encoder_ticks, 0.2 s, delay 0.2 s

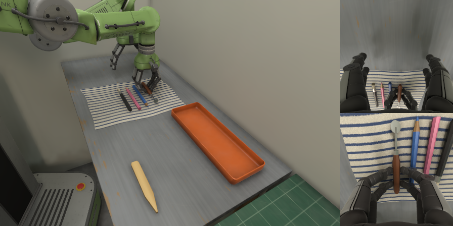R joints -46 42 19 26 147 105 -11, 486 220 21, 0 0 -100, -91 -41 0, 13, tips 18 -14 146, 18 15 146, -18 15 146, -18 -14 146. L joints 27 -16 47 85 115 154 -68, 405 361 59, 0 0 -100, 92 40 0, 126, tips 18 74 147, 18 -74 147, -18 -74 146, -18 74 146. Torso joints 715. Base. Camera 506 -496 448, 9 79 -61, 100 -6 7
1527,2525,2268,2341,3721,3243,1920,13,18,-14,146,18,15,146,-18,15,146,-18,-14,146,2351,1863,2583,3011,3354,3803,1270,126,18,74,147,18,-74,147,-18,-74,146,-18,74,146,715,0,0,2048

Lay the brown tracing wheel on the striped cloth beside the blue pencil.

1527,2531,2255,2339,3727,3229,1927,19,18,-18,146,18,19,147,-18,18,147,-18,-18,146,2352,1863,2583,3011,3354,3803,1270,126,18,73,147,18,-74,147,-18,-74,146,-18,74,147,715,0,0,2048
